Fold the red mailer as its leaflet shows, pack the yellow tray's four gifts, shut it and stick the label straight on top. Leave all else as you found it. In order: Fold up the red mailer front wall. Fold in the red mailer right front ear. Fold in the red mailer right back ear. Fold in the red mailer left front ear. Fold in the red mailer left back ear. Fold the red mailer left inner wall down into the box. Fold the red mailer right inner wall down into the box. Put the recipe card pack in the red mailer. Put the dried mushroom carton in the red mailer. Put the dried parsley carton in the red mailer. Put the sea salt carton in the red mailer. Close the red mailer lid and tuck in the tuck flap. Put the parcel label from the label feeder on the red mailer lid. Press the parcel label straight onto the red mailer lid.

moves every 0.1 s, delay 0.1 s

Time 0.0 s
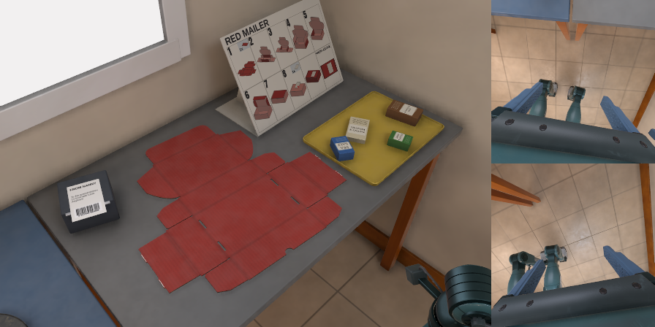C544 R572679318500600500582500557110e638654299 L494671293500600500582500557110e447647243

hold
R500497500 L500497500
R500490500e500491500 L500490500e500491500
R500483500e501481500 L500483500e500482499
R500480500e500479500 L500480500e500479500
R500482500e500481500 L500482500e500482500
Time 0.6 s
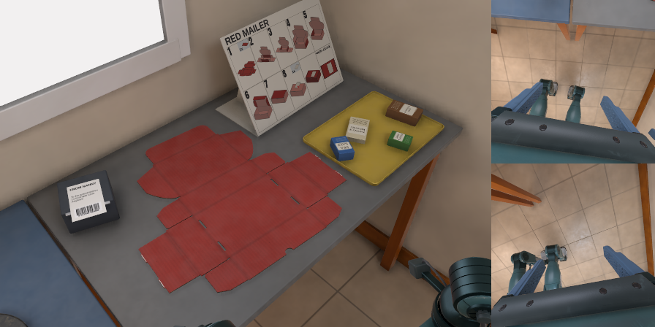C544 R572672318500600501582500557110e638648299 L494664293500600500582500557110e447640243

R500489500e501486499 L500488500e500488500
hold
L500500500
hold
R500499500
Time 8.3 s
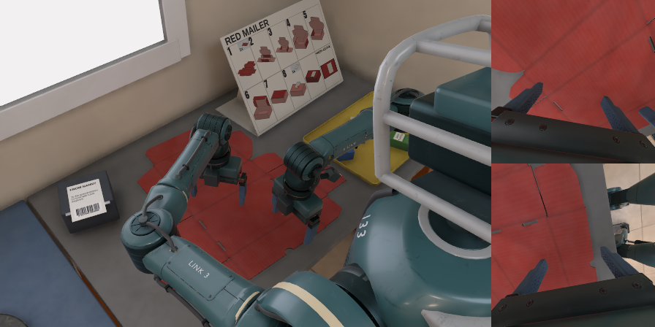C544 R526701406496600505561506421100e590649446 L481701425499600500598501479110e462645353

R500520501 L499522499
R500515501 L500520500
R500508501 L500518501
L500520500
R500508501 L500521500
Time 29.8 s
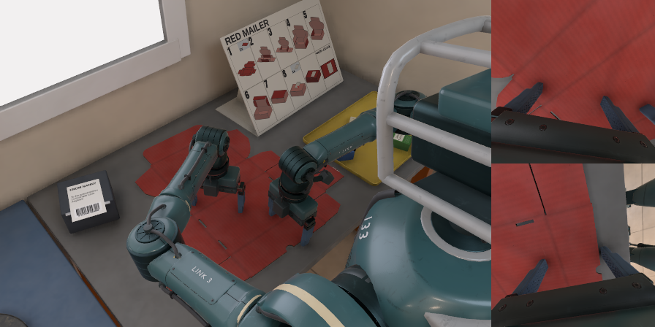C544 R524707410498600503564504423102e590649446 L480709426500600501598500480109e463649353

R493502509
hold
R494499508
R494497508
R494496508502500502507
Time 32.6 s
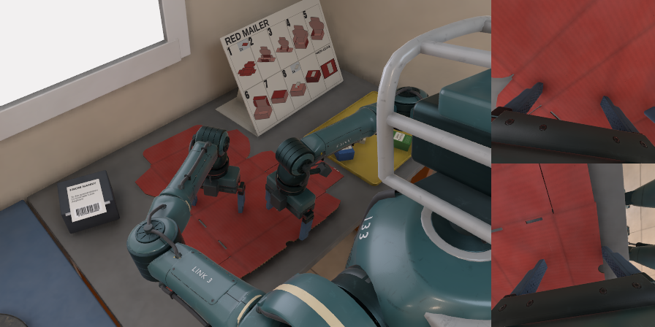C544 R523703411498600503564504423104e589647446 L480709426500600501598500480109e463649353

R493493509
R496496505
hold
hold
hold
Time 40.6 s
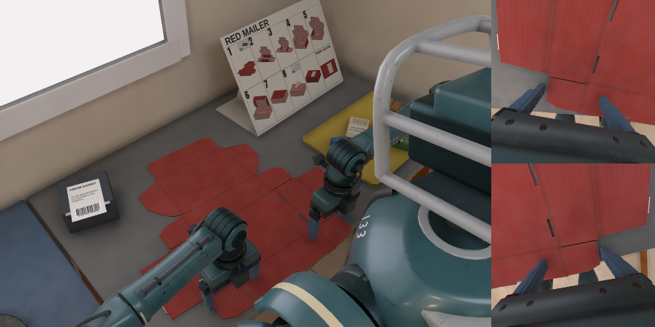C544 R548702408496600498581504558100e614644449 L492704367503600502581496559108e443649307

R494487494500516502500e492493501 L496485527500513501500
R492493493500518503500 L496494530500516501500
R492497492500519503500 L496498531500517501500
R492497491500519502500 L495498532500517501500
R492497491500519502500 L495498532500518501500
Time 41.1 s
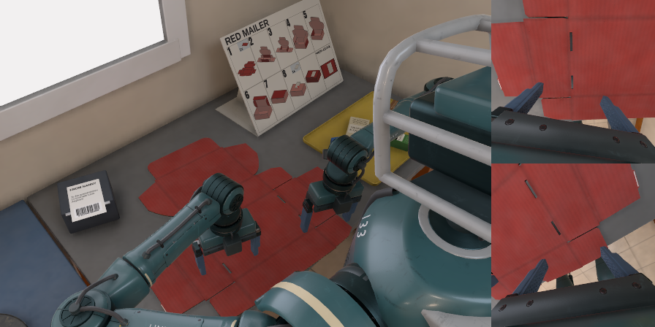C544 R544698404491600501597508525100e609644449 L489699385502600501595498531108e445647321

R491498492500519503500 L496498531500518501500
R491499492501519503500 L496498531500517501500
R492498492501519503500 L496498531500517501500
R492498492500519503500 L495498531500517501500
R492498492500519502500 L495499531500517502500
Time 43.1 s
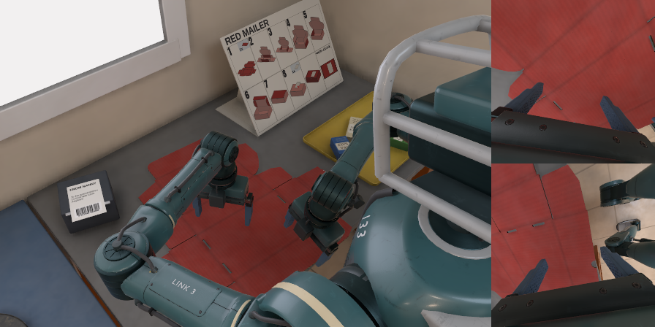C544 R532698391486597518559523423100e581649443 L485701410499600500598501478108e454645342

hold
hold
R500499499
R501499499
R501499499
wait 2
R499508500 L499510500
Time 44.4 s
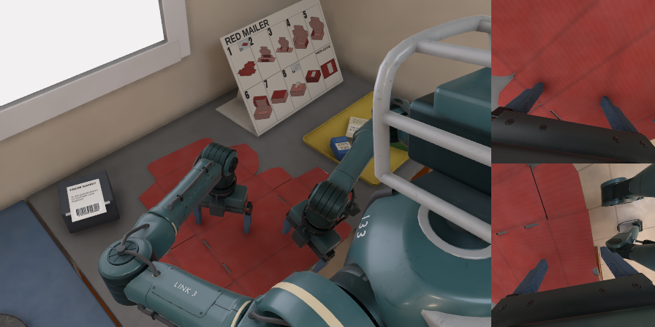C544 R531707392486597518559522423100e583654442 L485709410499600500598501478108e455649342

L499520500
hold
hold
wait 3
R498500502
R498501503
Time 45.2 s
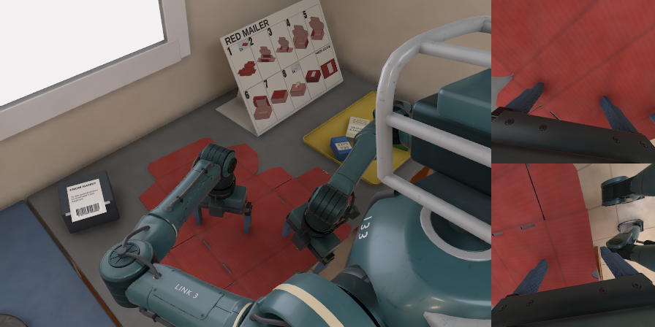C544 R531707392486597518559523423100e583654442 L485709410500600500598500478108e455649342

R498501503
hold
hold
R496501505
R493500509
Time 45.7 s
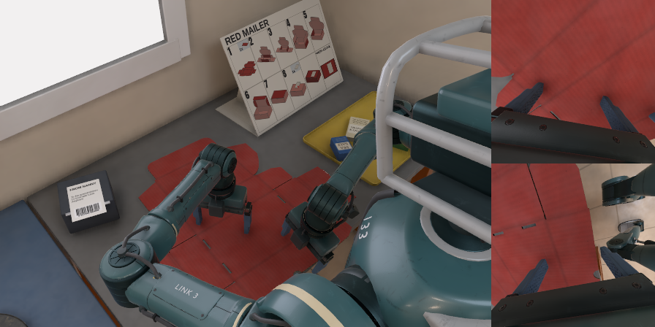C544 R530707393486597518559523423100e583653442 L485709410500600500598500478108e455649342

R494499509
R495497507
R495493507
R495490507
R494488507 L500520499
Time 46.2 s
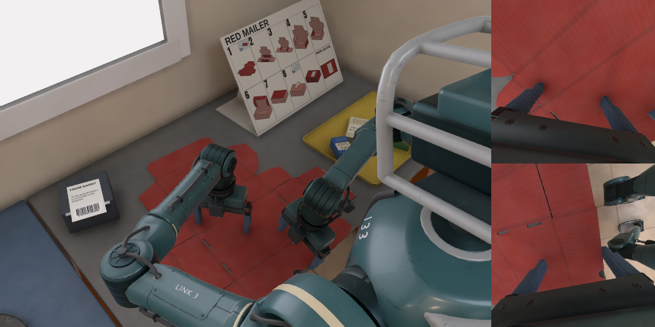C544 R529705395487598517560522423102e584651443 L485709410500600501598500478108e455649342

R493485509
R491480515500500504500
R490476521498500507486
R491477527497499509500
R492483529496498509476
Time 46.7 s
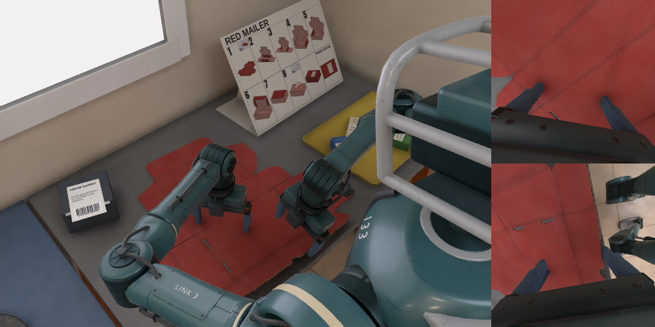C544 R526693401479597513560523423090e590646447 L485709411500600501598500480108e455649342

R494492527494498507500
R496499526491498506481
R497505525490498505500
R497510525490499505482
R495516522493499503500
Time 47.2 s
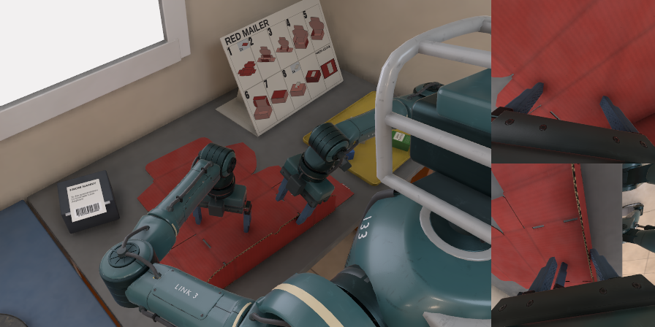C544 R524692412470595497560517422059e608647449 L485709411500600501598500480108e455649342

R493520519497499502500
R492527515
R492530513
R495528509
hold
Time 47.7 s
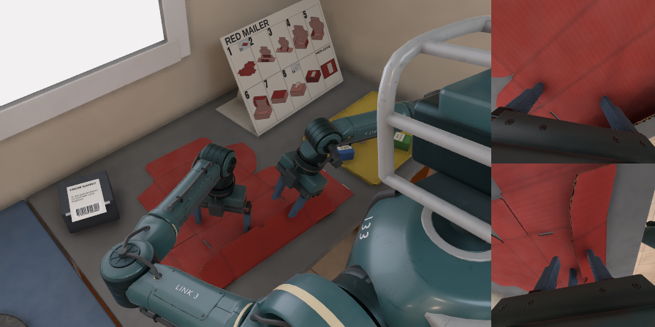C544 R521699418467594490561514422051e610651448 L485709411500600502598500480108e455649342

hold
hold
hold
hold
hold
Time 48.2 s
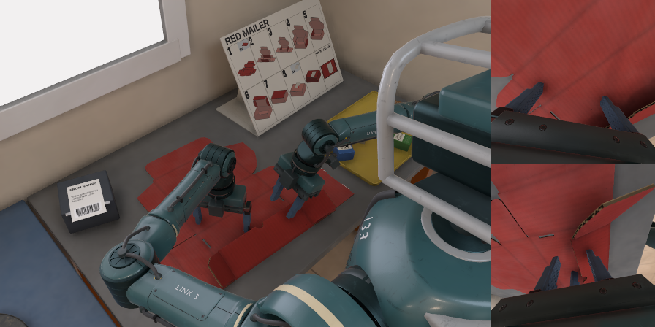C544 R520701419467594491561513422050e609652448 L485709411500600501598500480108e455649342

hold
R500513503
hold
hold
hold
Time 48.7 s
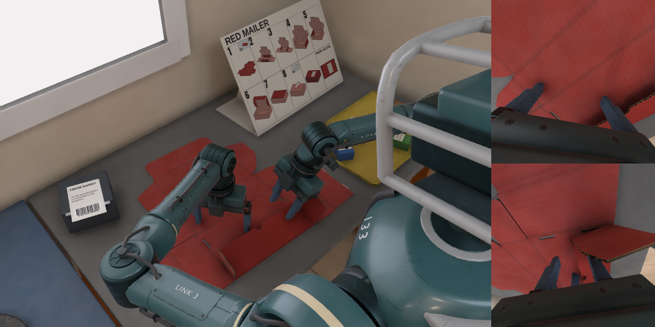C544 R520701419466594491561514422050e609652448 L485709411500600501598500480108e455649342

R504495499
R508478495501499499500
R511468489
R515467482e505483503
R518471477e506483503
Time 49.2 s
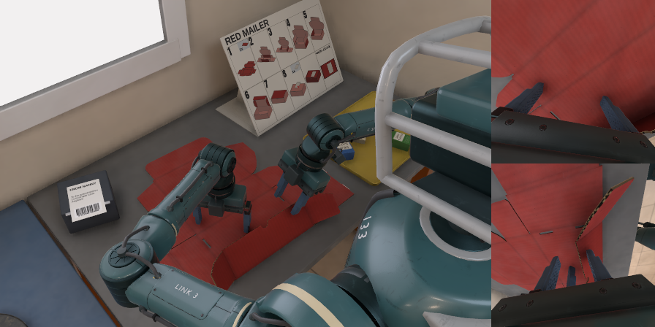C544 R526689414467594492561515422050e612646449 L485709411500600501598500480108e455649342

R520477476500498500460
R522488483501492499460
R524498493502487498460
R524502497503484498465
R523502498503483497500
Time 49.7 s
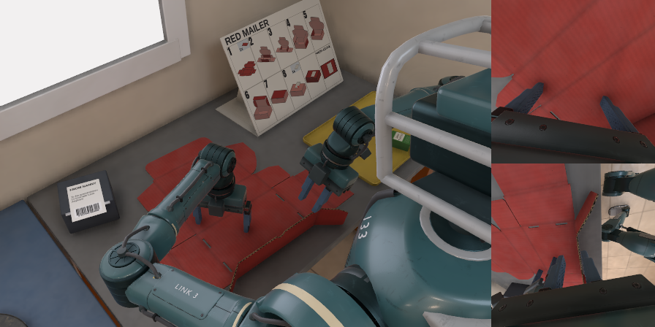C544 R537683406469595490572516432022e619642449 L485709411500600501598500480108e455649342

R523502498503483497500
R524502499503483497500
R524502499503483497500
R521502499503485498500
R513502499502491499500
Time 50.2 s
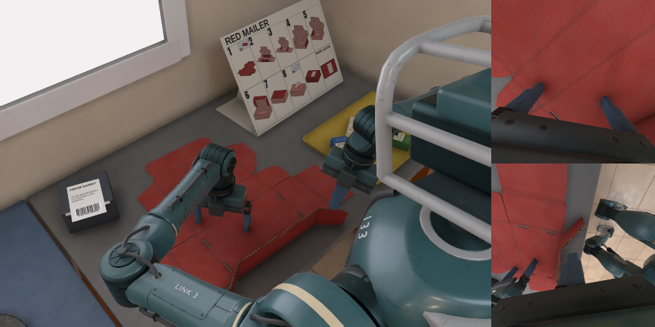C544 R551683405477597488590516459000e629640447 L485709411500600501598500480108e455649342

hold
hold
R499501502500500499500
hold
hold
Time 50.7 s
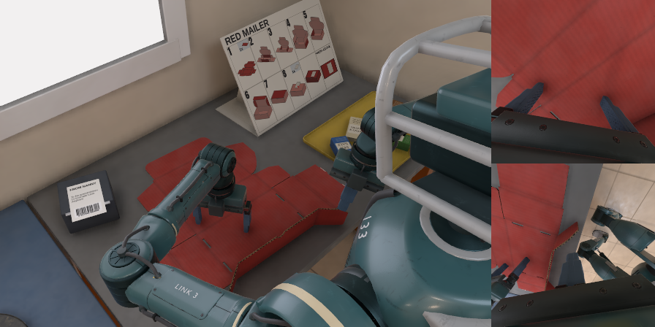C544 R553684405479597489592516464000e630640447 L485709411500600501598500480108e455649342

hold
hold
hold
R499502501
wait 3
R499514500501494499500
R500527499502487498500
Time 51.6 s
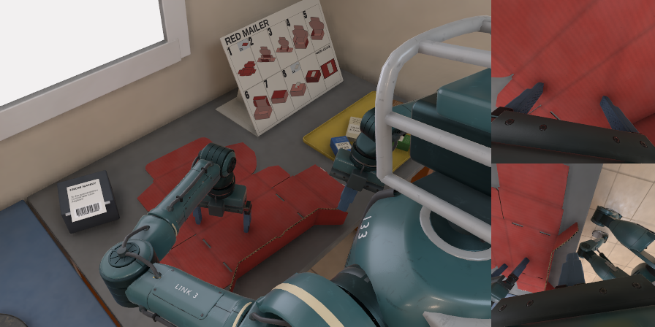C544 R553686404479597489593516468000e629641447 L485709411500600501598500480108e455649342

R501532499503485498500
R500532500503485498500
R500533501503485498500
R500531504503486498500e496507500
R500519517503486498500e500499500
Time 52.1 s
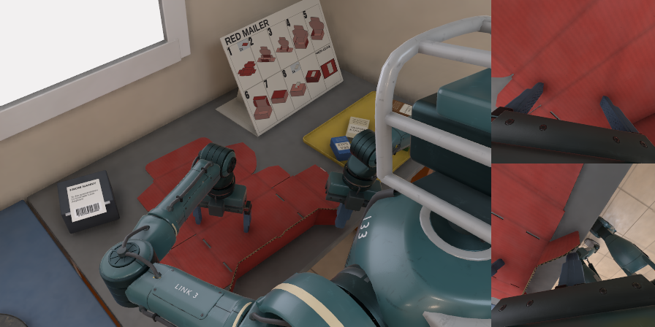C544 R553702404486598489599514493000e626648447 L485709411500600501598500480108e455649342

R497506532503485498500
R491501538503484497500
R484501536504483497500
R474501529504482497500
R467501520504481497500
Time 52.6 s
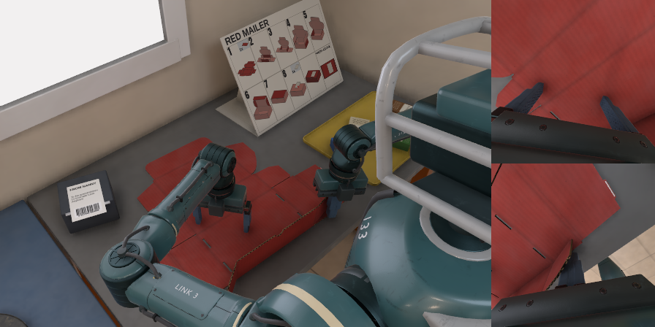C544 R548704420493599492597509524000e621646448 L485709411500600501598500480108e455649342

R462501507504481498500
R462501494504482498500
R467501482504482498500
R474501472504483498500
R486501465502489499500
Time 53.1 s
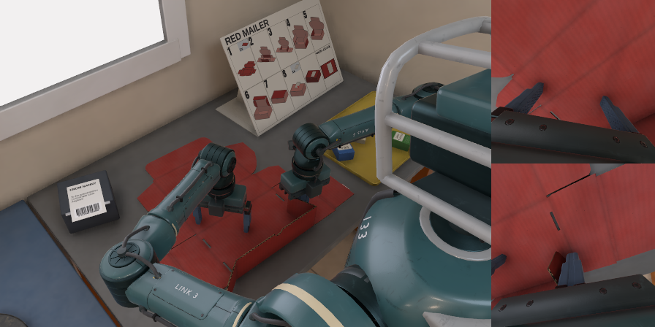C544 R529704416499600499581501559000e597646448 L485709411500600501598500480108e455649342

R496501463501495500500
R500501477
R500500495
R499496513
R499491528
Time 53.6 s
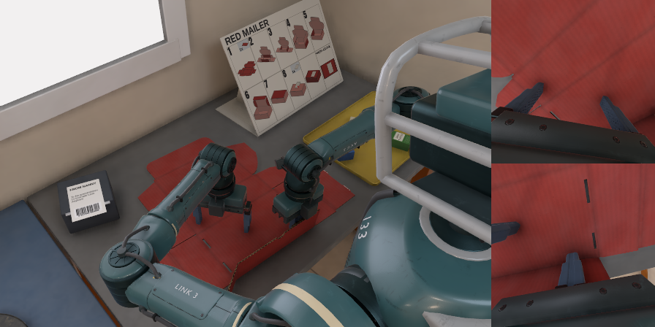C544 R528704407499600501578500563000e592647447 L485709411500600501598500479108e455649342

R506488537499500499500
R515488535
R525488527
R528487521500500500540
R514481524499500500540
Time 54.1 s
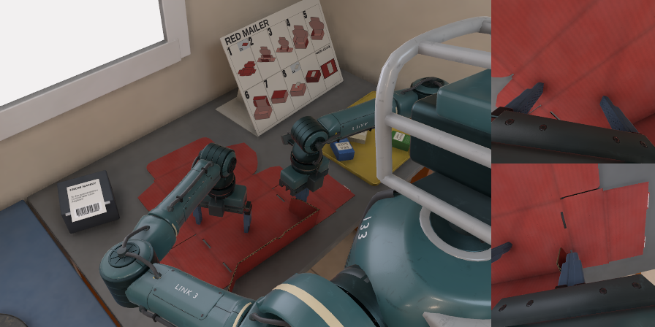C544 R536697423500600500578500563000e608641450 L485709411500600501598500479108e455649342

R495476532499500500540
R480483537499500500540
R472495538499500500540
R468504538499500501540
R467510537500500501540
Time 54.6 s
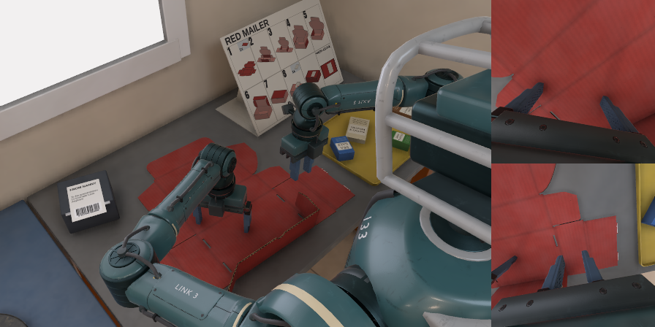C544 R529689440498600498578502563042e603638450 L485709411500600501598500479108e455649342

R468519533500500501540
R470527528500500501540
R481535518500500500535
R493539507
R498532501
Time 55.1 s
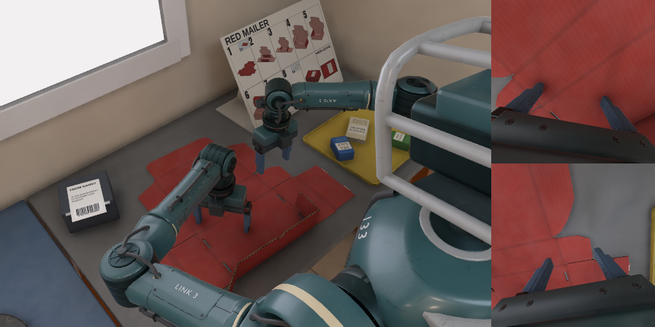C544 R516701454497600497578504563087e591644447 L485709411500600501598500479108e455649342

R499521500
R499511500
hold
hold
R496504496499501500500
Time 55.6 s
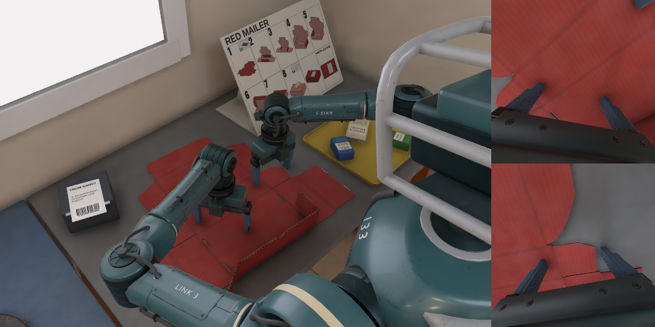C544 R516707454497600498578504563100e591646447 L485709411500600501598500479108e455649342

R493502492
R491502492
R492502494
R493502496
R494501496499500501500
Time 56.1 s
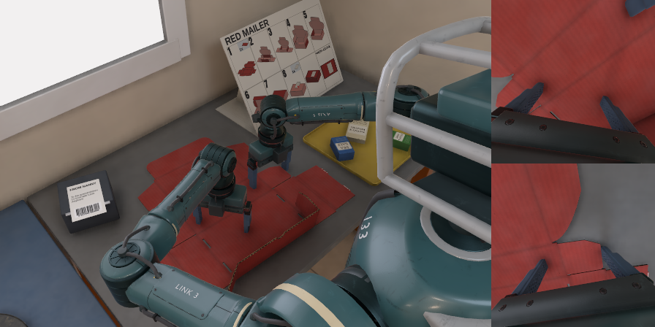C544 R514707452498600498579503562102e589646446 L485709411500600501598500479108e455649342

R493497496
R493492495
R491488494
R490487493499500502507
R488487492
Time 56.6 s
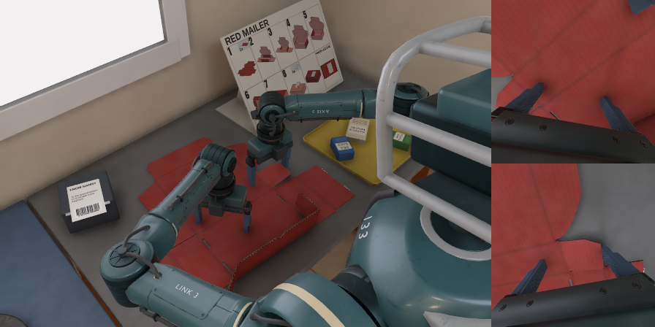C544 R513702451499600499579502561104e588644446 L485709411500600501598500479108e455649342

R486487490498499503490
R482483487495499506500
R478480484491499510500
R474487481490499513482
R477497484490499512470
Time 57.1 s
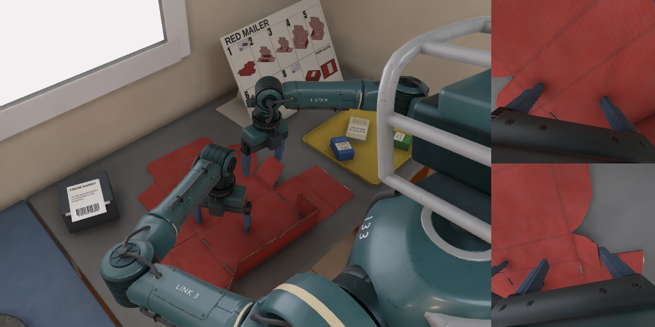C544 R506692445490599492578513561085e586642446 L485709411500600501598500479108e455649342

R483499489491500511500
R485503490493500509474
R486511490495500507500
R487517491496500505500
R488526492
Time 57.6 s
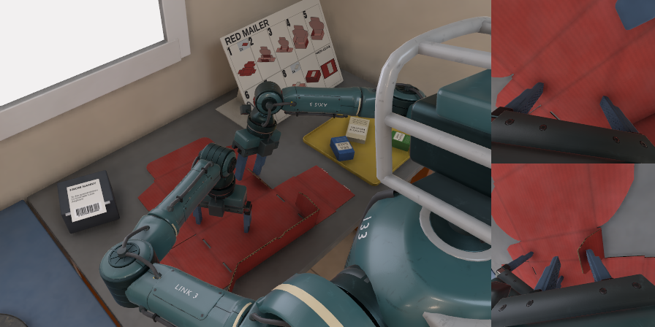C544 R498695439475595481575531559050e586647445 L485709411500600501598500479108e455649342

R488530492
R492521495
hold
hold
R504484505
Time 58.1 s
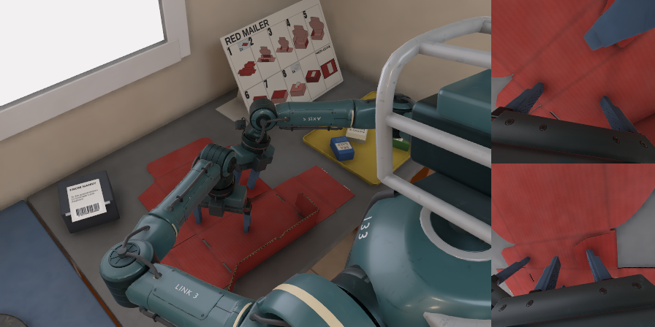C544 R496702437475595481575531559050e584650444 L485709411500600501598500479108e455649342

R511465511 L499517497499500502460
R518458517 L496500494499497501460
R522465516500500499526e520478509 L492479490500494499460
R522478497504500495500e514480506 L491459488501492498460
R521491475507500491500e503488502 L494453483501492498460
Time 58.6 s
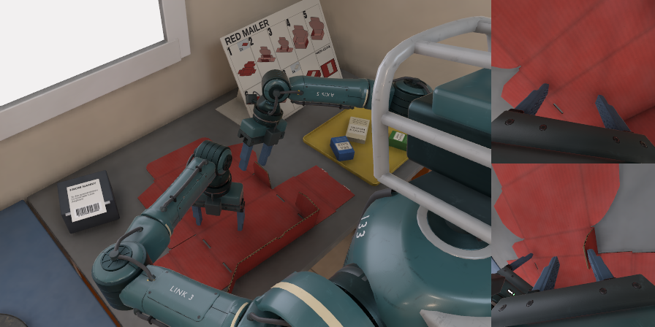C544 R506685439480597485576525560068e592640448 L482697406502600501599498488076e452646338

R520502467509500488500e497491500 L502468471501493498460
R519508467509500488500e493493499 L510482460500492497460
R517515468508500489500e488500497 L515490455500492497460
R515522471507500490500e487505496 L517494454500492497460
R513529473504499494500 L517497453500492497460
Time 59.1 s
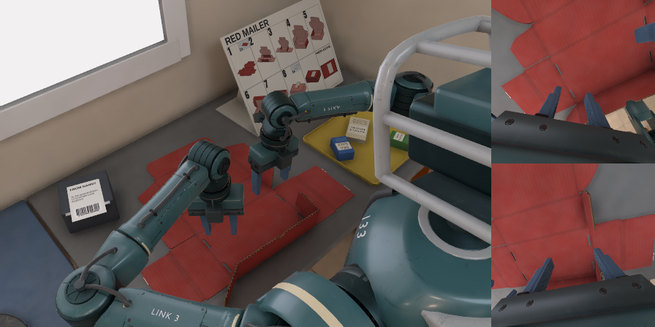C544 R515691424498600499579502561076e588639447 L488689387506600503600494501035e445642322

R510531475 L518497452500492497465
R506529485 L519497452500492497500
R502525495 L517500455500493496500e496498465
R500521499 L514515464500493496500e498503468
R500518500 L510532475500492496500
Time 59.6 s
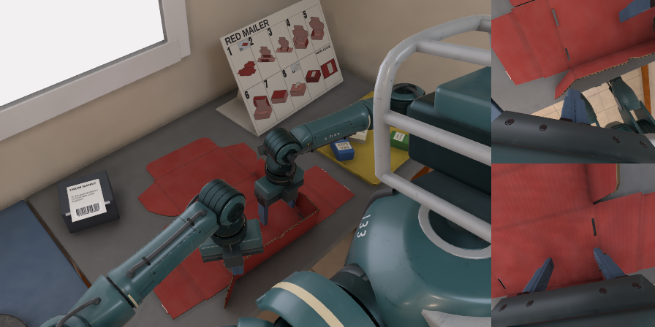C544 R518706417500600500578500562076e587646446 L498692362512599506598487517000e442643303

R500516500 L506544487500492497500
R500516501 L500545497501492497500
R500517501 L484529503501492497500
L469511507500492496500
L464501515500491496500
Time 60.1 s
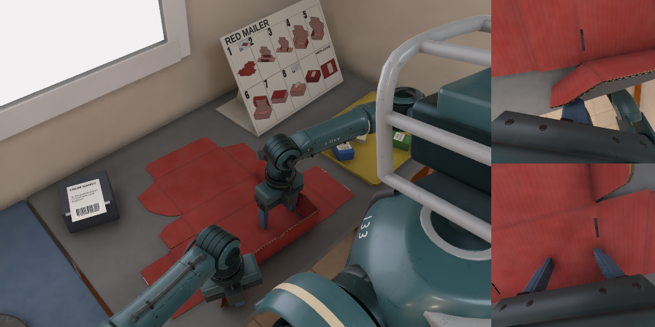C544 R518707417499600500578500562076e587647446 L492706361516598509594482530000e444648292

L466500522501490496500
L474500531501489496500
L485500538501489496500
L500500541501489496500e499505531
L513500538501489496500
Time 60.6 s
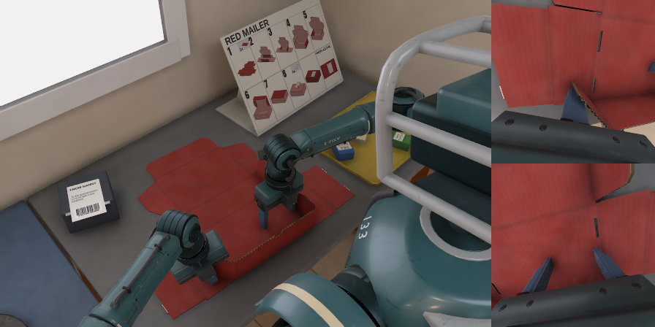C544 R518707417500600500578500562076e587647446 L483706379522596515583474550000e443649300

L525501530501489496500
L534501520501490496500
L538501506501494498500
L536501495501498499500
L522501494
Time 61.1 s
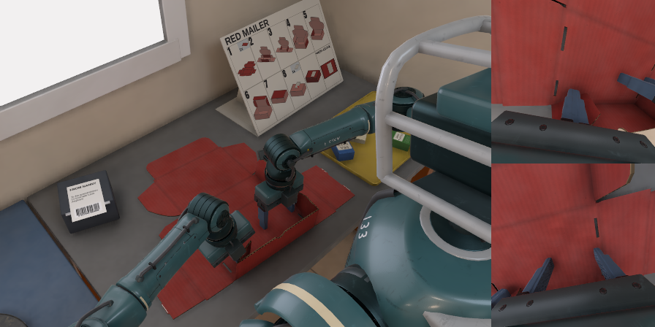C544 R518707417500600500578500562076e587647446 L499706384524595519575469559000e445654311

L505500499
L486496505
L471491509
L464488503
L464488493
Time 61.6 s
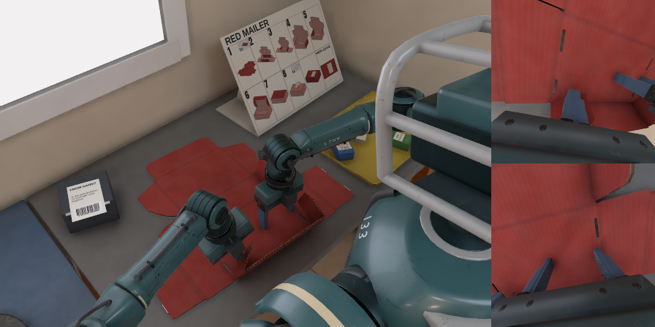C544 R518707417500600500578500562076e587647446 L491702386524595519575469558000e444652308

L468488482
L473487477499500500540e496483468
L473481491497500503540e497484489
L471476511495500506540e497487513
L472483528494500506540
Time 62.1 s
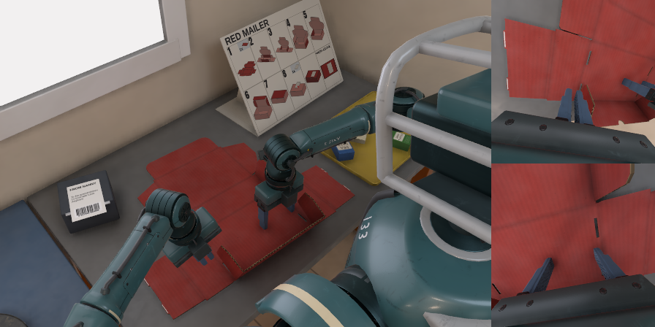C544 R518707417500600500578500562076e587647446 L475692380520597516576474559016e442644300

L472493536494500507540
L474502540494500507540
L475508541494500507540
L477517538494500507540
L480526533495500507540
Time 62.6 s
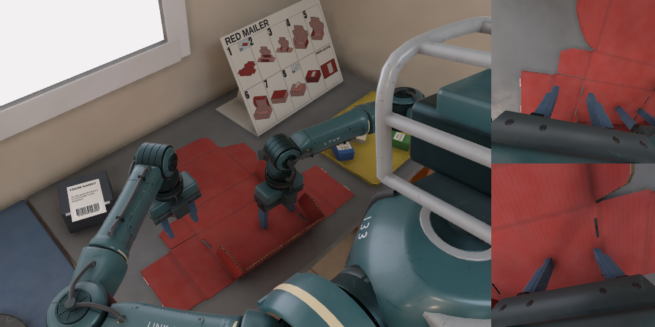C544 R518707417500600500578500562076e587647446 L460695402507600504579492561066e445643324

L488535521497500505539
L495539508e505511507
L499532502
L500520502
L500511502
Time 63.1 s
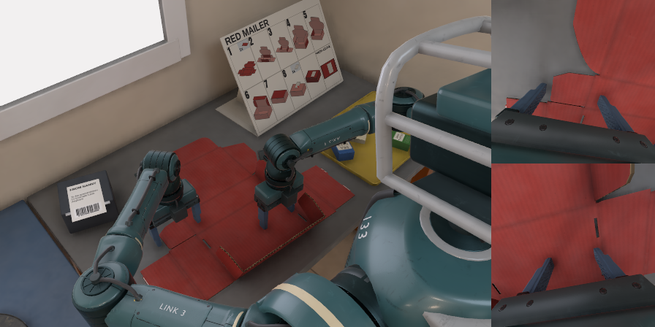C544 R518707417500600500578500562076e587647446 L459709405503600502579496561100e449648330

hold
hold
L505503503
L510502505
L511501507501499499500
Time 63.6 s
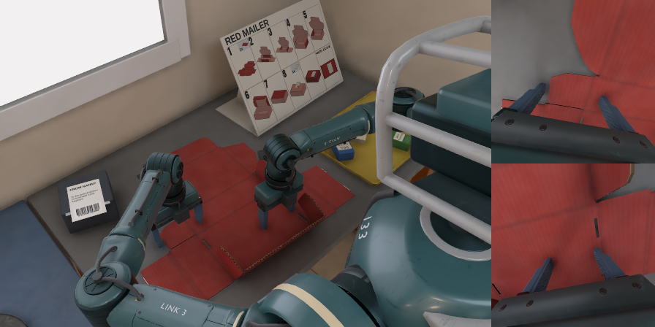C544 R518707417500600500578500562076e587647446 L460709406503600502579497562101e449648331

L508501506
L507501505
L507500505
L507496505500501498500
L508491505500501498507
